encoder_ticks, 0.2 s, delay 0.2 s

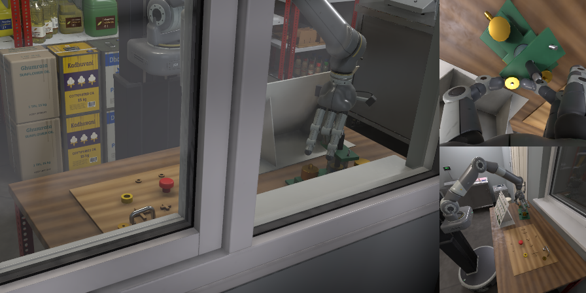R joints -20 48 -6 77 -13 65 56, 691 186 950, 0 0 -100, 50 -86 0, 29, tips 0 -28 157, 30 116 165, 0 25 160, -30 113 166. Torso joints 802. Base. Camera 1800 -945 1641, -75 51 -43, 54 84 6
1821,2591,1985,2927,1905,2783,2681,29,0,-28,157,30,116,165,0,25,160,-30,113,166,802,0,0,2048

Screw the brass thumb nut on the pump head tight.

1823,2593,1987,2923,1902,2789,2668,25,0,-24,158,30,125,157,0,21,160,-30,125,157,802,0,0,2048
